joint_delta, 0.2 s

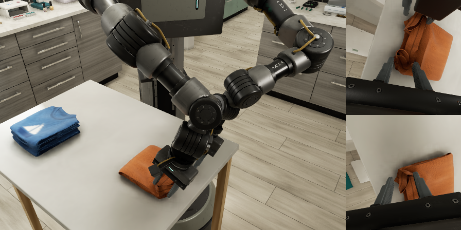R joints 84 -11 -137 51 -71 26 23, 543 -122 46, -19 -30 -94, -72 -61 34, 44. L joints 69 15 -100 94 -45 -16 118, 467 -33 50, 6 -48 -87, -65 -68 34, 42. Torso joints 854. Base. Camera 1109 -223 702, -80 18 -58, 22 98 0

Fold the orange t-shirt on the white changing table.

R491466470425500543469500 L510513502490498516479503 B500500500
